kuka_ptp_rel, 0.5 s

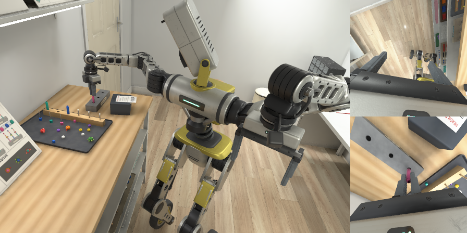R joints 95 131 -89 95 -93 95 -28, 89 -647 100, 0 0 -100, 15 99 0, 11. L joints -15 133 35 86 131 -104 21, 384 348 374, 0 0 -100, 0 -100 0, 110. Torso joints 348. Base. Camera 859 404 742, -72 -46 -52, -58 81 10

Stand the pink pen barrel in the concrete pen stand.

R: PTP_REL {A1 2.03, A2 0.25, A3 -5.72, A4 -0.15, A5 -1.70, A6 -4.07, A7 -0.03}
R: GRIP(8.8)
L: PTP_REL {A1 0.00, A2 -0.07, A3 -0.03, A4 0.12, A5 -0.04, A6 0.08, A7 0.04}
